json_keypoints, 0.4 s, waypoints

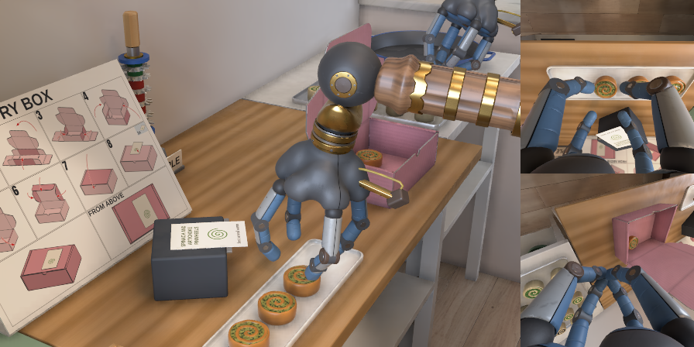R 583 -304 157, 29 46 -84, 78 39 49, 6, tips 0 -14 176, 7 -1 175, -1 12 175, -8 -1 175. L 569 358 77, 21 0 -98, -69 70 -15, 69, tips 0 45 179, 45 0 179, 0 -44 179, -44 0 179. Base. Camera 158 1192 647, 45 -78 -43, -87 -50 -1
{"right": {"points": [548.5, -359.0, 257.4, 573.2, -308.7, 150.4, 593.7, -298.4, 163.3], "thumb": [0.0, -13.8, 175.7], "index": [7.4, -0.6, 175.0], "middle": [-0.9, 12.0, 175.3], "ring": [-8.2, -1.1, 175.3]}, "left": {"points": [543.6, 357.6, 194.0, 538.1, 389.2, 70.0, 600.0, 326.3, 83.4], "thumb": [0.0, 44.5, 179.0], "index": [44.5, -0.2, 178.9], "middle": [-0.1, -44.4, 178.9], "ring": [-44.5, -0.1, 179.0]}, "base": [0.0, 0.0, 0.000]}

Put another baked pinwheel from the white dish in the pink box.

{"right": {"points": [548.5, -359.0, 257.3, 572.8, -308.9, 150.2, 594.1, -298.2, 163.5], "thumb": [0.0, -15.2, 177.1], "index": [9.2, -1.3, 176.3], "middle": [-0.9, 13.4, 176.5], "ring": [-9.6, -1.4, 176.5]}, "left": {"points": [546.4, 353.5, 157.5, 540.7, 385.0, 33.5, 602.8, 322.0, 46.9], "thumb": [0.0, 44.4, 179.3], "index": [44.8, -0.2, 179.4], "middle": [-0.1, -44.7, 179.0], "ring": [-44.4, -0.1, 179.2]}, "base": [0.0, -0.1, 0.000]}
